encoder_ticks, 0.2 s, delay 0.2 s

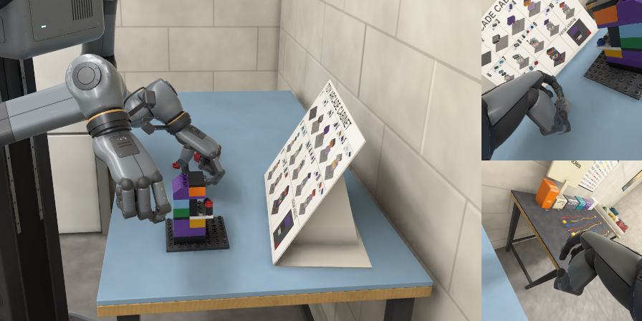R joints 0 34 -13 120 5 -86 55, 517 -331 193, 1 1 -100, 86 -52 0, 7, tips 17 29 107, 25 63 109, 6 43 74, -13 40 67. L joints -19 13 -42 113 -33 -67 55, 397 99 47, 1 1 -100, -98 -19 -1, 15, tips 17 -24 108, 26 -66 110, 6 -45 63, -13 -42 57. Torso joints 794. Base. Camera 954 -977 617, -36 85 -39, 92 40 2
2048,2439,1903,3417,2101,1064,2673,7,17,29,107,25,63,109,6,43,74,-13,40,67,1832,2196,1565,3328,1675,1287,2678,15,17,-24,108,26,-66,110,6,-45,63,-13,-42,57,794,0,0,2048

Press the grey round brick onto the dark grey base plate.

2048,2439,1903,3417,2101,1064,2673,8,17,29,107,26,63,109,6,43,75,-13,40,67,2022,2188,1499,3204,1753,1238,2738,0,19,-37,104,25,-52,102,6,-45,63,-13,-43,56,794,0,0,2048
